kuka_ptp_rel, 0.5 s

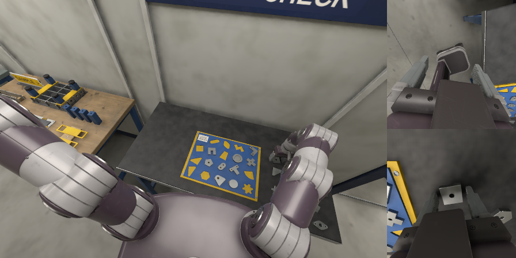R joints 31 76 7 65 1 32 -33, 485 -438 19, 1 0 -100, 3 -100 0, 60. L joints 68 15 31 117 0 17 -11, 169 460 195, 0 0 -100, 84 -54 0, 94. Torso joints 856. Base. Camera 16 10 873, 59 8 -80, 13 -99 0

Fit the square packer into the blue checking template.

R: PTP_REL {A1 -0.18, A2 -0.20, A3 0.17, A4 0.27, A5 -0.80, A6 -0.47, A7 0.85}
R: GRIP(33.0)
